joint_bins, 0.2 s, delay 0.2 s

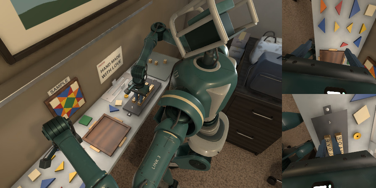R joints 97 9 -104 111 -88 75 11, 322 33 58, 0 0 -100, 100 1 0, 20. L joints 97 95 -85 109 -87 101 -84, 335 484 164, 1 0 -100, 99 -16 1, 110. Torso joints 335. Base. Camera -19 585 802, 35 -59 -73, -87 -50 -1

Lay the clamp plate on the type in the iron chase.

125 138 127 109 129 129 98 46 128 128 128 128 128 128 128 255 128 128 128 128
